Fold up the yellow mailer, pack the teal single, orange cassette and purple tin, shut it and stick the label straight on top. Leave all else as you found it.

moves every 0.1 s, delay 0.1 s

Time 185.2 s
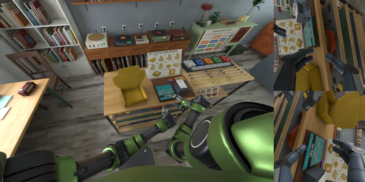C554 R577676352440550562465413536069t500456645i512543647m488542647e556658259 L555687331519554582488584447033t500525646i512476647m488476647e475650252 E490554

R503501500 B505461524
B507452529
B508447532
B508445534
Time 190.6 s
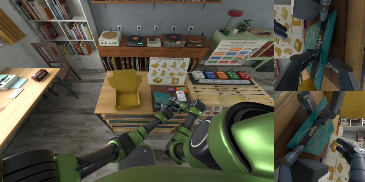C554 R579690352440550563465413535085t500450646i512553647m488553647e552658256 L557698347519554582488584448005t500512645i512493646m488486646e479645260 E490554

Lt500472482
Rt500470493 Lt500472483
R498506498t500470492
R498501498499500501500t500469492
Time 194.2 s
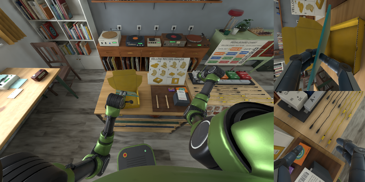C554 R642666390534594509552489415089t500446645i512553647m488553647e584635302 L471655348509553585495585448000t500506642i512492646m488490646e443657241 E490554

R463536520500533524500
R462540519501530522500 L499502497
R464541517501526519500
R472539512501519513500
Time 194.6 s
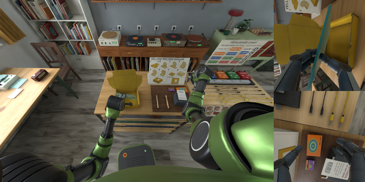C554 R628680397508600500518499402089t500446645i512553647m488553647e582633305 L470659347508554584495584446000t500506642i512492646m488490646e442658239 E490554

R480534507501512508500
R490522502501506504500
hold
hold
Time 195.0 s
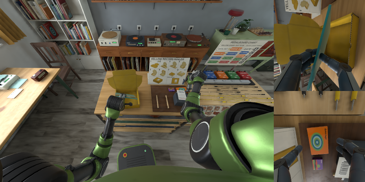C554 R623690399500600500507500400089t500446645i512553647m488553647e581633306 L470658347508554584495584446000t500506642i512492646m488490646e443658239 E490554

Lt500482492i500528482m500521488
R499498499
R499500499 L500500502
R500506500 L503504515500498500500
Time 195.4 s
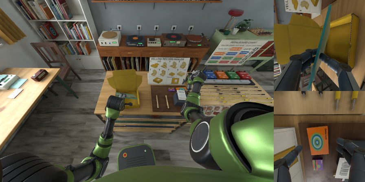C554 R623690399500600500507500400089t500446645i512553647m488553647e581633306 L470658347508554584495584446000t500506642i512492646m488490646e443658239 E490554

R502514501 L507509529500496500500
R502521501 L510512539500495500500
R502524501 L511514541500495500500
R500522499 L507516533500496500500
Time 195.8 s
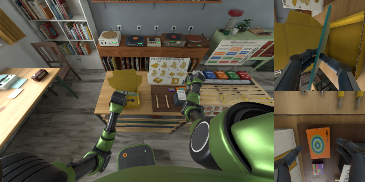C554 R624697399500600500507500400089t500446645i512553647m488553647e582632307 L473662360503554584497584446000t500506643i512492646m488490646e446656249 E490554

R499517498 L502520522
R499510498 L498520511
R499505498 L497518504
L497514501500500499500
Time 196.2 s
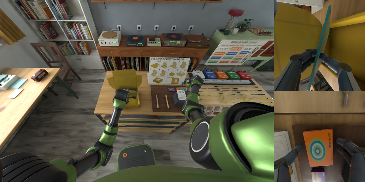C554 R624702399500600500507500400089t500446645i512553647m488553647e582631307 L474670366502554584499584446000t500506643i512492646m488490646e447655252 E490554

L495512500500500498500
L491511498499500496500t500483492i500529481m500522488
R499499499 L486512495499500495500
L483514492498500493500
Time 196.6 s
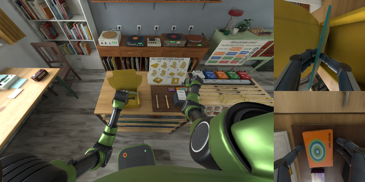C554 R624702399500600500507500400089t500446645i512553647m488553647e582631308 L471674366504555583502583445000t500507643i512493646m488490646e445656250 E490554

L483517490497499491500
L486519489497499490500
L491518489497499491500
L495515489497499493500
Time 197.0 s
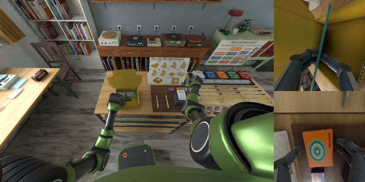C554 R624702399500600500507500400089t500446645i512553647m488553647e582631308 L467681363509558581512580442000t500507643i512493646m488490646e443657245 E490554

L498511492498499494500
L499506494499500496500
hold
hold
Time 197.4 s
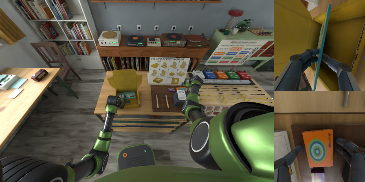C554 R624702399500600500507500400089t500446645i512553647m488553647e582631308 L466684360512558580516579440000t500508644i512493646m488491645e442657243 E490554

hold
Rt500505500i500496500m500496500 L500500499498501501500t500485493i500522487m500515492
Ri500495500m500495500 L500501499496503503500t500495498i500508496m500505498
Rt500506500i500495500 L501502499492506507500t500501500i500499500m500499500
Rt500506500i500495500m500495500 L501503498488508511500t500502500i500498500m500498500
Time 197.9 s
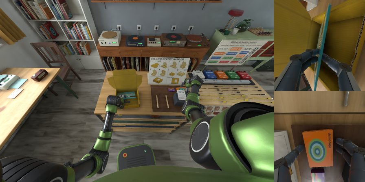C554 R624702399500600500507500400082t500450645i512549647m488549647e582631308 L467684360513561578513577438000t500509644i512493646m488490646e443657246 E490554

Rt500505500i500495500m500495500 L502504498486510513500t500503500i500497500m500497500
Rt500505500i500495500m500495500 L502505498486510513500t500503500i500497500m500496500
Rt500505500i500495500m500495500 L502505497489508510500t500510501i500489500m500492501
Rt500505500i500495500m500495500 L501503495492505507500t500511501i500489500m500493501
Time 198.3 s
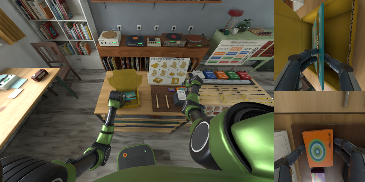C554 R624702399500600500507500400071t500456645i512544647m488544647e582631308 L467686360511574566494567426008t500513644i512489646m488487646e445655255 E490554

Rt500505500i500495500m500495500 L500499493495503504500t500510501i500492500m500494501
Rt500501500i500499500m500499500 L500496491t500507500
R499495499t500513498i500491499m500491499 L500493489500501501500t500503500
R499490499t500525494i500481497m500481497 L500492487502500500500t500499500
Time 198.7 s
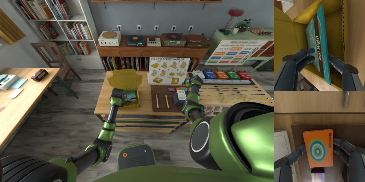C554 R624702399500600500507500400067t500458645i512542647m488542647e582631307 L468686357509579561488562422028t500525645i512480646m488481647e445655255 E490554

R498475503500499500500t500535490i500473495m500473495 L500489485504500499500t500497500m500499500
R496460506501498501500t500532491 L500485483506500499500
R491447507501497501500t500533491i500471494m500471494 L501477476510500498500t500498500
R482441504501495502500 L500469472514499497500t500498500
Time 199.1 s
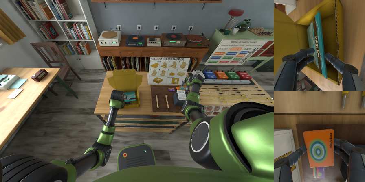C554 R623693401500600501509501400063t500461644i512542646m488542646e581631308 L468682352510575565489566426027t500523646i512479646m488480647e444656248 E490554

R469441500500493501500 L494464478514497496500t500499500
R457443495500491501500 L486463489512494494500
R447451489499490501500 L476466502508485489500
R440459486499488501500 L469472509505477484500
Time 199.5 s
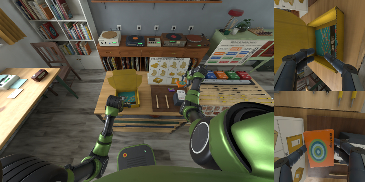C554 R612673401499600502517502402063t500461644i512542646m488542646e576634307 L466669347510564577496577436025t500522645i512479646m488480647e442658239 E490554

R436468481499487501500 L464481512502471481500
R433473478499486501500 L464489511499470479500
R432478474499485501500 L466496509497469479500
R431482473499484501500 L467500507495469478500
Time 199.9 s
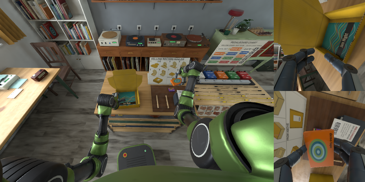C554 R590661395498600501533502406063t500461644i512542646m488542646e567640302 L453663350498561579535574443025t500522645i512479646m488480647e441657241 E490554

R430486471498483500500 L469504505494469478500
R430488471498482500500 L470506504493470478500
R430491470498481500500 L472508502492471477500
R430493470499480500500 L473510500490471477500
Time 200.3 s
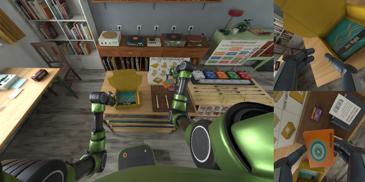C554 R566656385499600500552500414063t500461644i512542646m488542646e558645297 L442665353487570571572555459025t500522645i512479646m488480647e440657245 E490554

R430496470499478499500 L475510498489471477500
R430498471499477499500 L477511497489472477500
R429501473499475499500 L479512496489473476500
R428503476499473499500 L482514495488474476500
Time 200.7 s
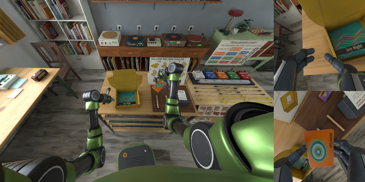C554 R541655375501600499572499431063t500461644i512542646m488542646e550649292 L434669352486582555595527484025t500522645i512479646m488480647e437656248 E490554

R428507481499472500500 L486518494489477479500
R428510487499471500500 L490520495491482484500
R428515493499471501500 L494516496495489490500
R429519499500471501500
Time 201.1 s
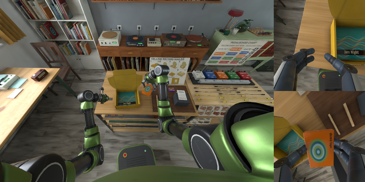C554 R516658369503600499592497460063t500461644i512542646m488542646e542648292 L429676350495591541600502508025t500522645i512479646m488480647e436656248 E490554

R432526504500472502500
R436532508501474502500
R442542511501478503500
R451550512501481503500
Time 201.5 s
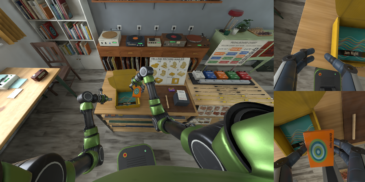C554 R492667370502600499600498493063t500461644i512542646m488542646e533645295 L429677350496591541599500511025t500522645i512479646m488480647e436656248 E490554

R465555509500486503500
R478556505501491502500
R491553501501495501500
R498548498
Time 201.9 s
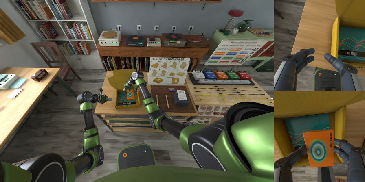C554 R479687373500600499600500509063t500461644i512542646m488542646e530644296 L429677350496591541599500511025t500522645i512479646m488480647e436656247 E490554

R502537497
R502527498501500500500
R501517499
R501511499
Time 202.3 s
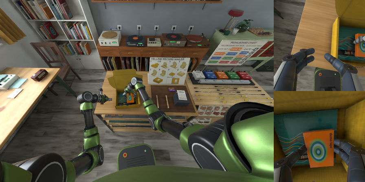C554 R479700373500600500599500511063t500461644i512542646m488542646e531645295 L429677350496591541599500511025t500522645i512479646m488480647e436656248 E490554

R501505499
R501502499
hold
hold
